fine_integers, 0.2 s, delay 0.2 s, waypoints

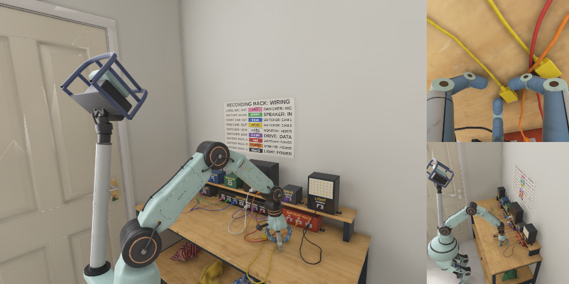R 523 -211 2, 10 -12 -99, 86 51 3, 38, tips 0 -27 133, 23 14 132, -23 13 133. Base. Camera -325 -626 628, 72 68 -15, 68 -73 -5
52311,-21109,156,14895,25971,-741,3779,0,-2715,13275,2277,1391,13161,-2329,1337,13278,0,0,0

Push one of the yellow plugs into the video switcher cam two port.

52294,-21171,-15,14900,25966,-766,2766,0,-2125,13272,1973,1186,13260,-1829,1037,13278,-1,-85,0
